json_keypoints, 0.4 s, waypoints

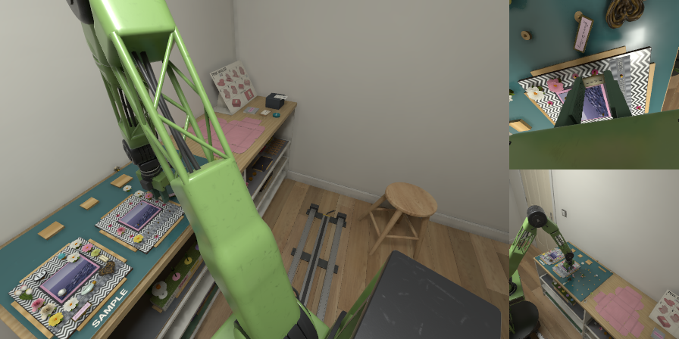R 655 -61 46, 1 0 -100, -96 -28 -1, 33. Base. Camera -3 131 671, 52 -58 -63, -74 -67 0
{"arm": {"points": [654.2, -60.8, 166.4, 680.3, -53.3, 46.6, 629.6, -68.4, 46.3]}, "base": [0.0, 0.0, 0.000]}

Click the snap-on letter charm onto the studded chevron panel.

{"arm": {"points": [653.5, -60.2, 163.1, 675.5, -53.5, 43.0, 631.2, -66.9, 43.1]}, "base": [0.0, 0.1, 0.000]}
